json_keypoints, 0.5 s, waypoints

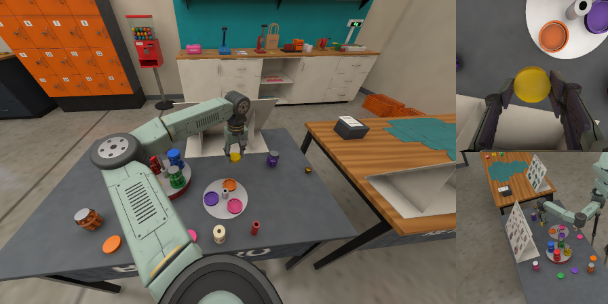R 723 -90 883, 1 0 -100, -21 98 -1, 52. Base. Camera 239 -9 1353, 73 -8 -68, -11 -99 0
{"arm": {"points": [721.3, -89.9, 1002.5, 730.5, -125.5, 882.8, 715.1, -55.4, 882.3]}, "base": [0.0, 0.0, 0.000]}

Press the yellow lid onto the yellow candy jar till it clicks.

{"arm": {"points": [657.2, 82.1, 1070.4, 665.1, 52.2, 950.3, 649.1, 112.8, 950.5]}, "base": [-0.1, 0.0, 0.000]}
